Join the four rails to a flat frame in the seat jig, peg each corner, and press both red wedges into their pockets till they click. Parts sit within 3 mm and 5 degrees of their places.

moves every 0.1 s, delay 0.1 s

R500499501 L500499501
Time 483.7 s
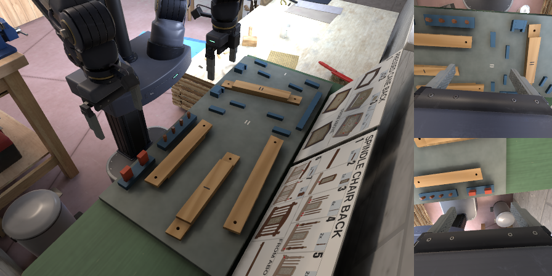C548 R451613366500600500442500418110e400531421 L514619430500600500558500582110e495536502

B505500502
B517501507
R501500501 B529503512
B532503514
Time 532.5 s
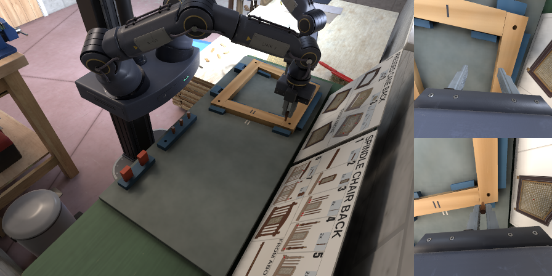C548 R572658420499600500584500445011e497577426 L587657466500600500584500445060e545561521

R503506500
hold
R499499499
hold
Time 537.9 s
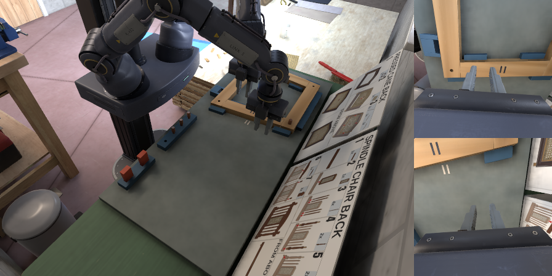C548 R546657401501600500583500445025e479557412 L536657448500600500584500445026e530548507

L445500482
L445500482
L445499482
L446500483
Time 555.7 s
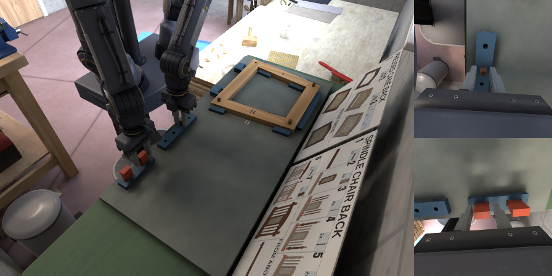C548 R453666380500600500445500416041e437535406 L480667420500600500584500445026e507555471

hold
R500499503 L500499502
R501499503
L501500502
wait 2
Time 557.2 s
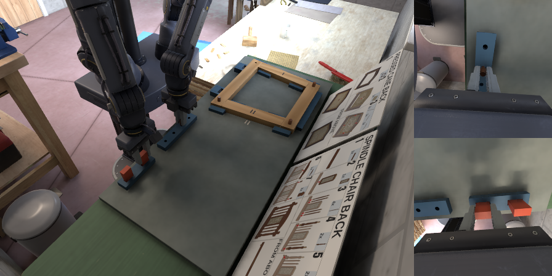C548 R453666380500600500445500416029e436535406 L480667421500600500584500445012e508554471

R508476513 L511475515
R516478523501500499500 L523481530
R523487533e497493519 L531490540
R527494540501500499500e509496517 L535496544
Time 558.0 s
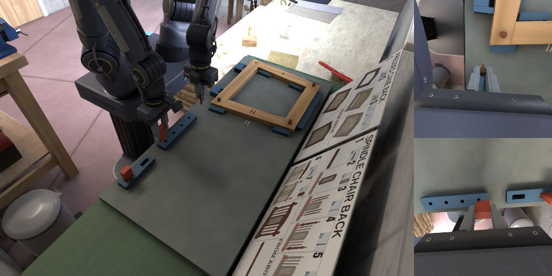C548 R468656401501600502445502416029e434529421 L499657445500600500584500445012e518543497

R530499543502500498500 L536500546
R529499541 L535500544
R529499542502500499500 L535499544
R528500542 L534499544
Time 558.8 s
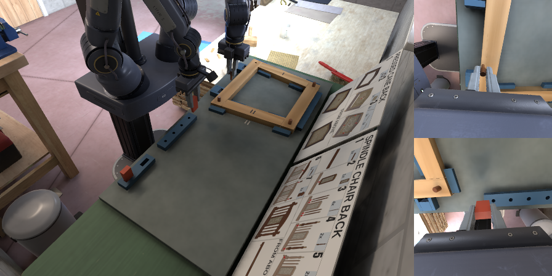C548 R493656436504600506445507417029e450531437 L529657482499600500584500445012e520538531

R529499541502500499500 L535499543
R528499541502500499500 L534499544
R527500538502500499500 L533499543
R524500535502500498500 L532499540
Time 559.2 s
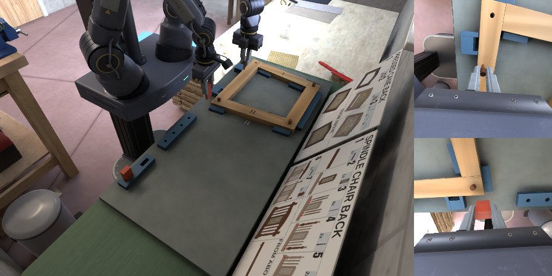C548 R505656454505600508446510417029e457534448 L544657501499600500584500445012e517538542

R520500530 L528500535
R516502524 L522501528
R510506515501500499500 L513505518
R505508507 L507509510
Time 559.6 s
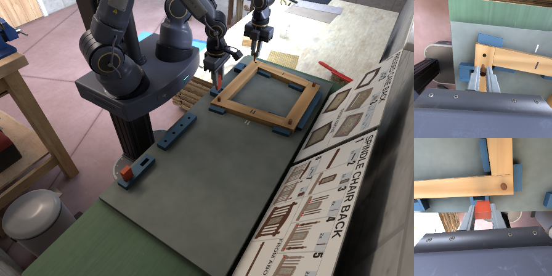C548 R514657467506599510446512417029e461537455 L556658516499600500584500445012e516539547

R501506501 L502507503
R499502500
hold
hold
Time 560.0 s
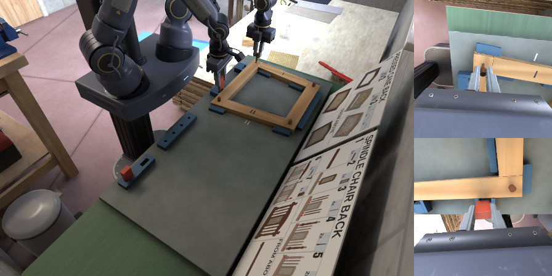C548 R516659469507599511446513417029e464539456 L559661519500600500584500445012e519541547

hold
hold
R498499499 L498499499
R498499498 L498499498
hold
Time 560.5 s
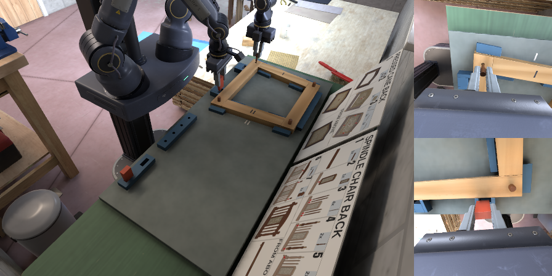C548 R516659469507599511446513417029e464539456 L558660519500600500584500445012e519541547

hold
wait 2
L498501500
L498503500
L498504500
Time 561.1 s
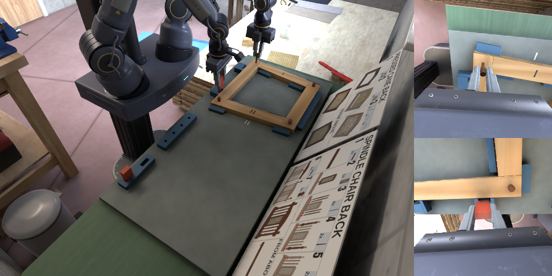C548 R516659469507599511446513417029e464539456 L558660519500600500584500445012e519541547

L499504500
L499505500
L498505499
L498505499
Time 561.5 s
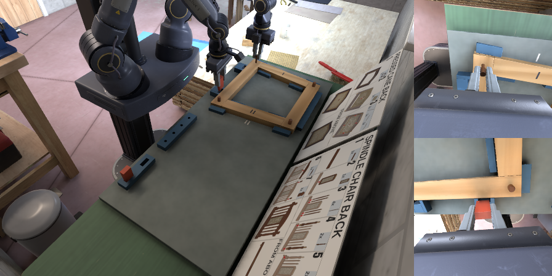C548 R516659469507599511446513417029e464539456 L558663519500600500584500445012e521542547

L498505499
L499506499
L499506499
L499505499
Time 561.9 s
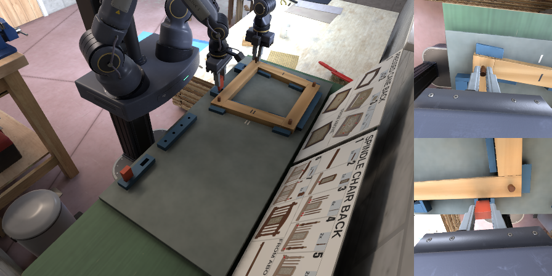C548 R516659469507599511446513417029e464539456 L558665519500600500584500445012e522543546

L499505499
L499504499
L499501499
L499499500
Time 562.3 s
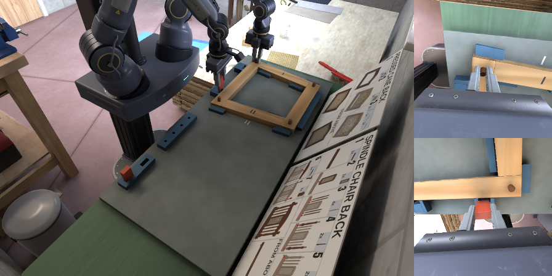C548 R516659469507599511446513417029e464539456 L558668519500600500584500445012e524544546

hold
hold
R499500500
R499503500
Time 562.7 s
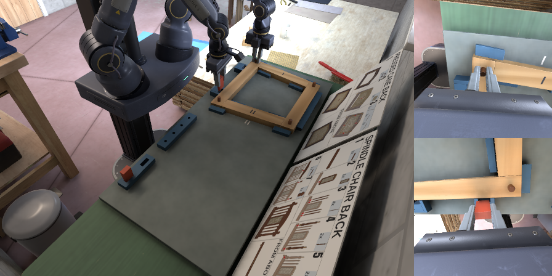C548 R516659469507599511446513417029e464539456 L558668519500600500584500445012e524544546

R499505499
R498505498
R497502497
R497501497
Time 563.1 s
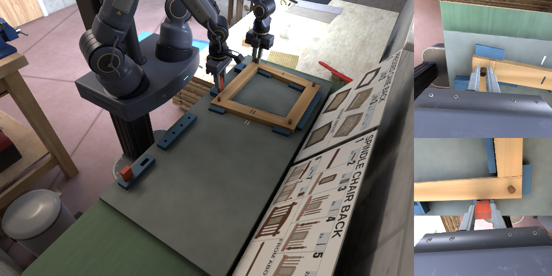C548 R516661468507599511446513417029e465540456 L558668519500600500584500445012e524544546

R498502499498500502500
R499504500495500503500
R499505500494500504500
R499505500495500503500
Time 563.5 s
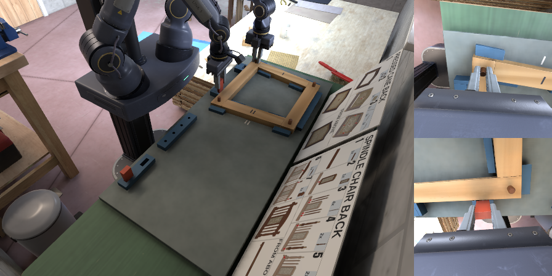C548 R516662468505600508446509417029e466541458 L558668519500600500584500445012e524544546

R499505500496500502500 L498499499
R499505500496500502500
R500505500497500502500
R499506500
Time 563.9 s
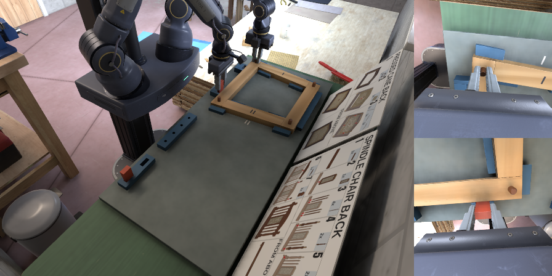C548 R516664469501600501445501416029e467543464 L558668519500600500584500445012e524544546

R499506499
R499505500
R499505500
R499506500
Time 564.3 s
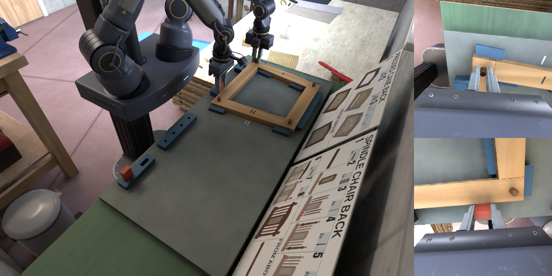C548 R516666469500600500445500416029e469545466 L558668519500600500584500445012e524544546

R499508500 L499499499
R499506500
R499503499
R499500499
R499499499
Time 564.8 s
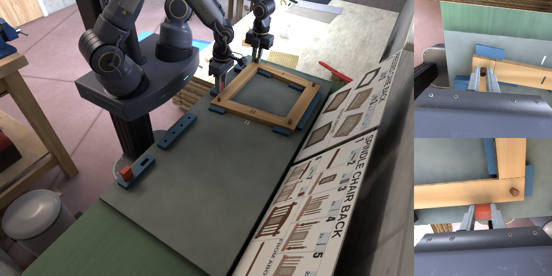C548 R516667469500600500445500416029e469545466 L558668519500600500584500445012e524544546

R499498500
hold
hold
R499498500500500500513 L499499500500500500514
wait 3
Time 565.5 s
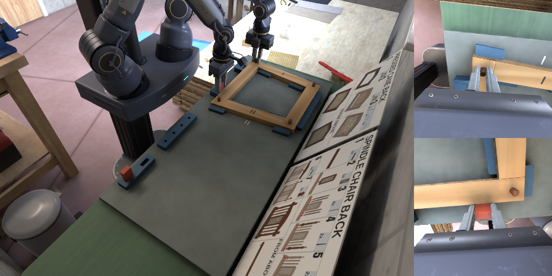C548 R516666469500600500445500416037e469545466 L558667519500600500584500445012e524544546

hold
hold
R499496499 L498495500
R499485499 L498484500
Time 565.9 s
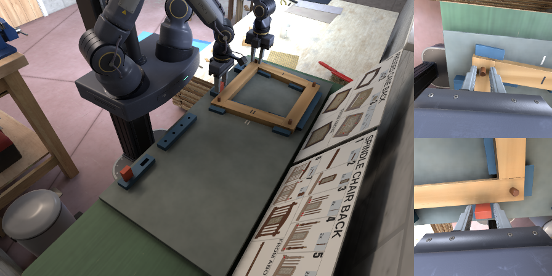C548 R516666469500600500445500416042e469545466 L558667519500600500584500445026e524544546

R496474496 L501473505
R489469487 L507467519
R481474475e475481484 L513471534
R473485464e478483479 L518481545
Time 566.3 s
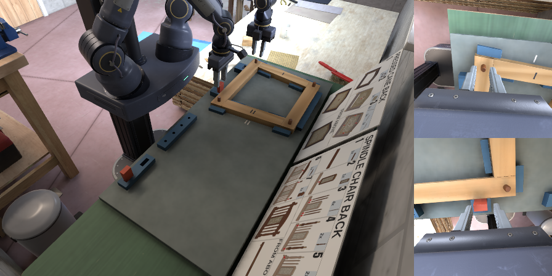C548 R515657466500600500445500416042e463540463 L560658522500600500584500445026e517540549

R468495456e482485474 L519491548
R466500452 L517497544
R466500453 L513499535
R465499453 L509499526
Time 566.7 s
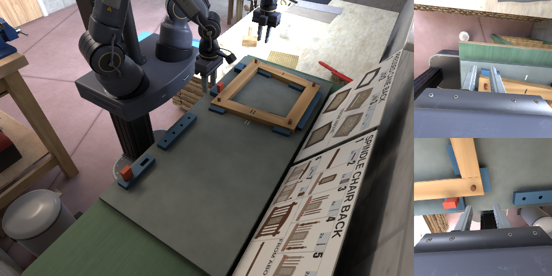C548 R503654450500600500445500416042e455534452 L567653540499600500584500445026e513539553

R465499453 L505499517500500499500
R466500454 L502499508
R466500453 L500499503
R465500453
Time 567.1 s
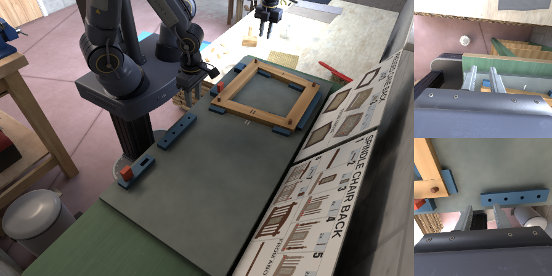C548 R491654433500600500445500416042e447530439 L570653548500600500584500445026e514540555

R466499453
R466499453
R466500453
R465500453
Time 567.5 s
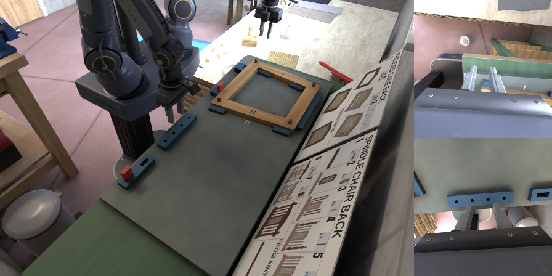C548 R476654411500600500445500416042e437529427 L570653549500600500584500445026e514540555

R467500454
R466499452e486503485
R467499453
R467499453
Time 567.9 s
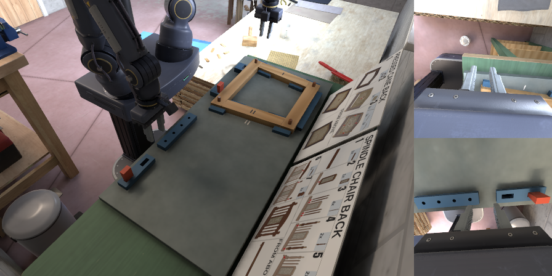C548 R463654394500600501445501416042e429529418 L570653549500600500584500445026e514540555

R466501453
R468504455
R472509460
R482520475
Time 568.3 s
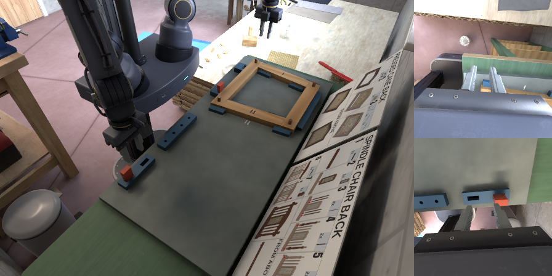C548 R448654372500600500445500416042e427532411 L570653549500600500584500445026e514540555

R492527490
R497525498
R499517500
R499508501
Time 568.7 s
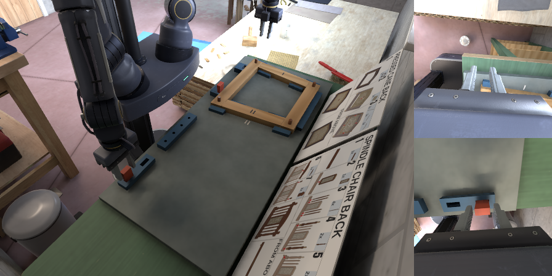C548 R444664365499600500445500416042e433537402 L570653548500600500584500445026e514540555

hold
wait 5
L499500501
hold
hold
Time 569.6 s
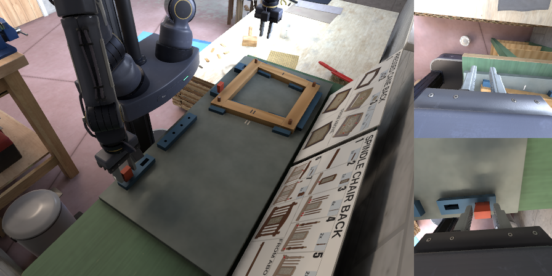C548 R444666365500600500445500416042e435538400 L570653549500600500584500445026e514540555

R499500500500501500460
R499500500500500500460
R499499500500500500460
hold
hold
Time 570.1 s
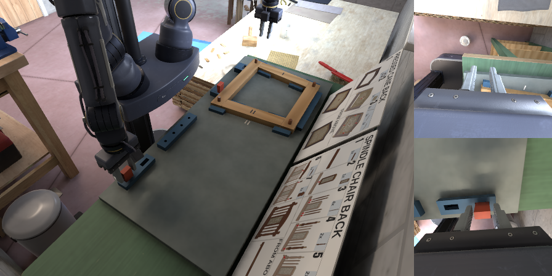C548 R443666365499600500445500416042e435538400 L570653549500600500584500445026e514540555

R499500500500500500490
R499500500500500500490
R500491500500500500490
R500479500
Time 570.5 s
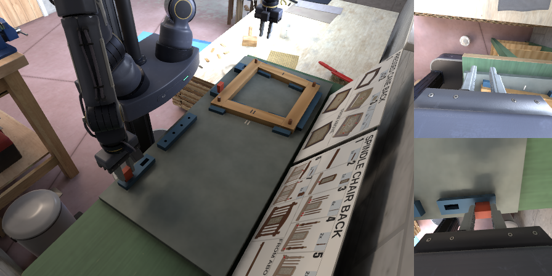C548 R443666365499600500445500416029e435538400 L570653549500600500584500445026e514540555

R504468507
R510463517500500499500
R519468530501500499500
R526480540
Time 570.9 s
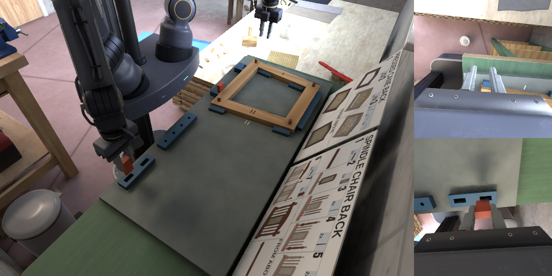C548 R446654368500600500445500417029e426532410 L570653549500600500584500445026e514540555

R530491545502500500500 L500499500
R531496547
R531498547501500499500e505497510
R531499547501500498500e511496512
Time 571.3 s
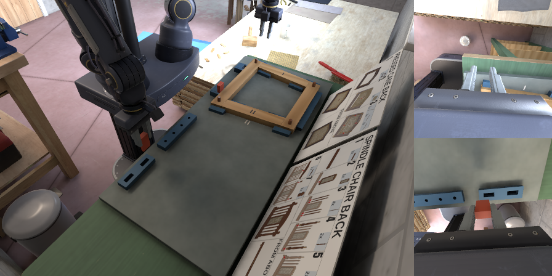C548 R458649386500600501445501417029e420530417 L570653549500600500584500445026e514540555

R531500548e516497512
R531500547502500499500e519498513
R532499548
R532499548502500499500
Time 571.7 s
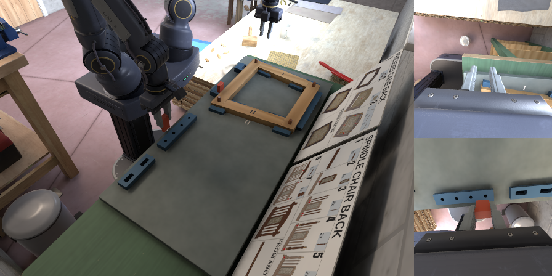C548 R469649403501600502445502417029e426528422 L570653549500600500584500445026e514540555

R532500548502500498500
R532500547
R532499547502499499500
R532499547502499499500
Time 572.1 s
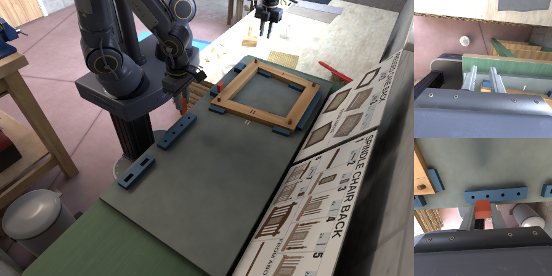C548 R483649422502600503445504417029e436528431 L570653549500600500584500445026e514540555

R532500547502500498500
R532500547
R532500547502500499500
R532500547502500499500e523509529
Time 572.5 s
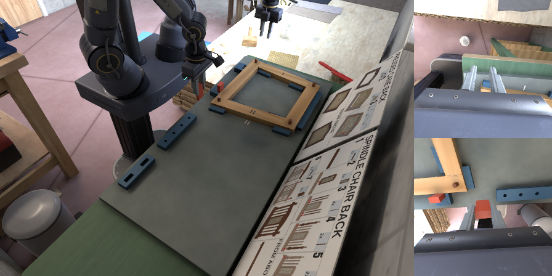C548 R498649444503600505445506417029e446530441 L570653549500600500584500445026e514540555

R532499546502500499500e521510529
R532499547502500499500e520511528
R531499546
R531500546502500498500
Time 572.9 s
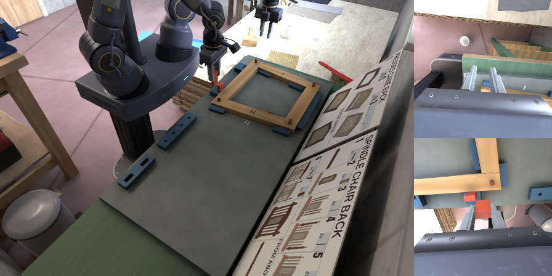C548 R511648464504600506445508417029e455534453 L570653549500600500584500445026e514540555

R531500547
R532499546
R532499547502500499500
R531500547
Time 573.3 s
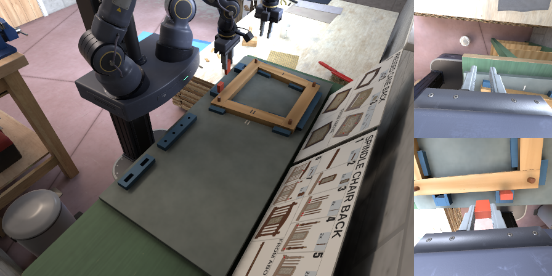C548 R525649483505600508445509417029e462540465 L570653549500600500584500445026e514540555

R529503544
R529507543501500499500
R524513535
R517518527501499498500
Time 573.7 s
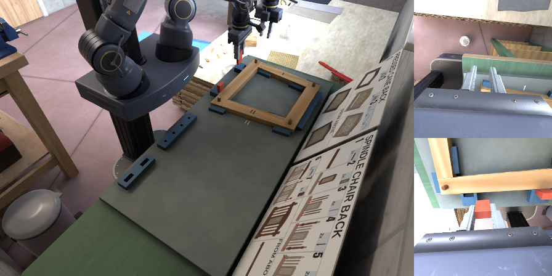C548 R536650500505599509445510417029e471551475 L570653549500600500584500445026e514540555

R510519515
R504517507501500499500
R501511501
R499505500
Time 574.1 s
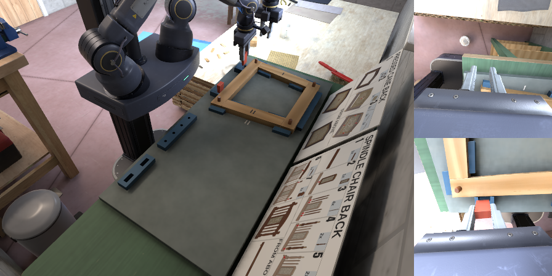C548 R543658510507599510446512417029e476559480 L570653549500600500584500445026e514540555

hold
hold
hold
R499500499
R499503499
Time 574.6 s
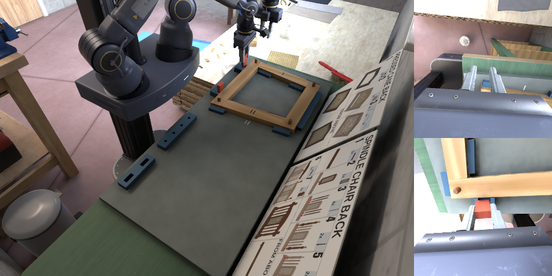C548 R543659511507599510446512417029e477560480 L570653549500600500584500445026e514540555

R499505499
R498504498
R496501497
R497501497499500501500
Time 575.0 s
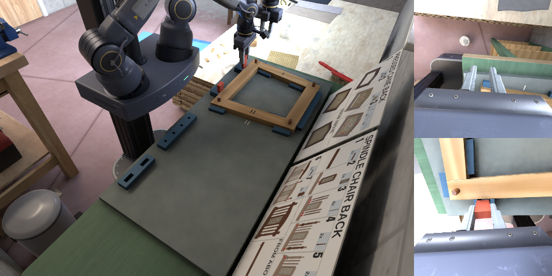C548 R543661510507599510446512417029e477560480 L570653549500600500584500445026e514540555

R498503499497500502500
R499505499495501503500
R499505500495500503500
R499505499495500503500
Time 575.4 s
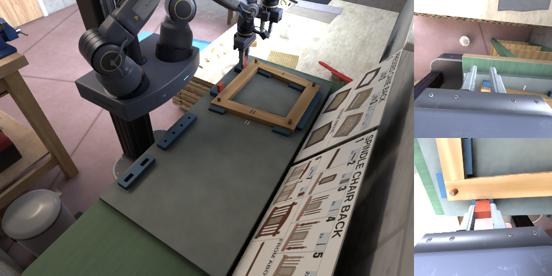C548 R543662510505600507445509417029e478562481 L570653549500600500584500445026e514540555

R500505500495500503500
R500505500496500503500
R499506500497500502500
R499505499
